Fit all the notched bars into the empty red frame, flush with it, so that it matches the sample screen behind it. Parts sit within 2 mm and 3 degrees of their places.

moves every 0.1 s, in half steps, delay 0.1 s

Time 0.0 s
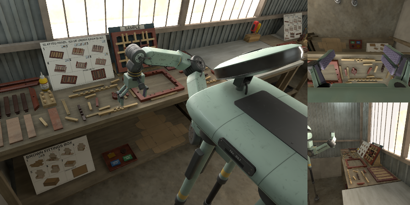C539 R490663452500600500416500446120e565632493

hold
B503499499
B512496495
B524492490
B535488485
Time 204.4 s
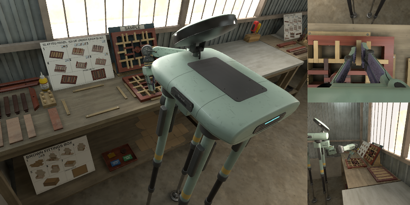C539 R517703536523591464416500445013e592646540

R500512500
R500510500
R500510500
R500510500
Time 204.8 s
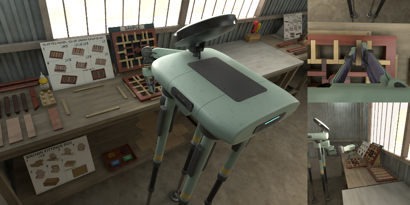C539 R517705537523590464416500445013e592648541

R500510500
R500510500
R500508500
R500506500
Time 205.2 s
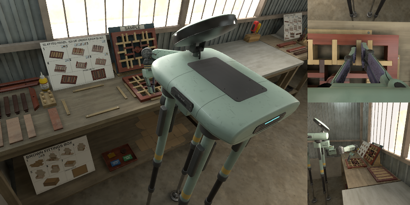C539 R517707537523590464416500445013e592649541

hold
hold
R500504500502500501510
R500504500502500501507
hold
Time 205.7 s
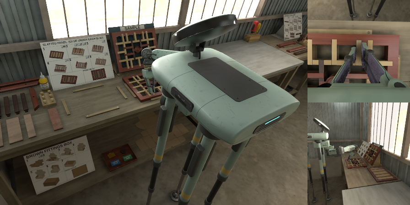C539 R517708537523591464416500445013e592649541

hold
hold
hold
R500488500
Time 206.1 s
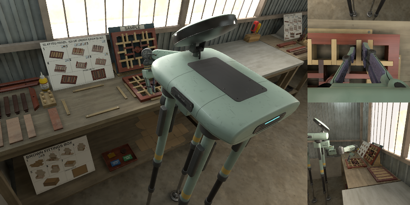C539 R517708537523591465416500445020e592649541

R501474498
R502456497e500472490
R504442493500500500540
R510432482500500500540
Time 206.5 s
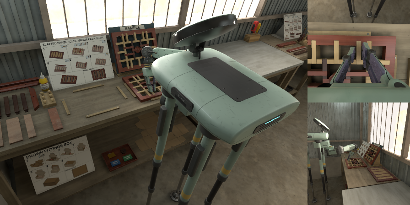C539 R517703536523591465416500445020e592646540

R519430469498500499540
R528438456498500499540e526466465
R533450448498500499540
R532464449498500499537
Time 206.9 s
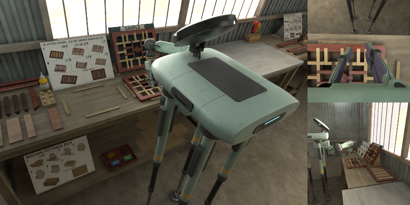C539 R521688530523591465416500445043e596639534

R526480462
R515492478
hold
hold
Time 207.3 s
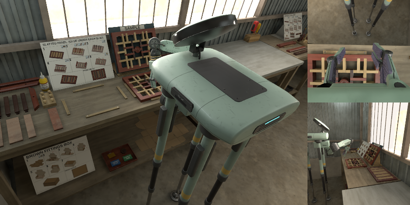C539 R527683522523591465416500445079e601637528

hold
hold
hold
hold
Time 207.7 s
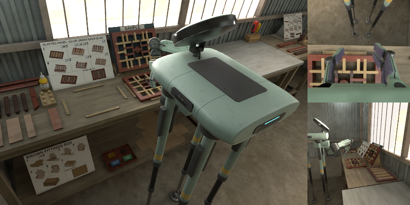C539 R527683522523591464416500445080e601637528

hold
hold
hold
hold
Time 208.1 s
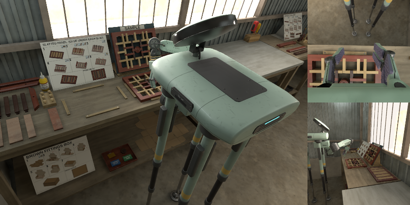C539 R527683522523590464416500445080e601637528

hold
hold
hold
hold
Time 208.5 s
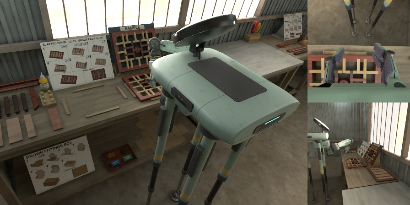C539 R527683522523590464416500445080e601637528

done
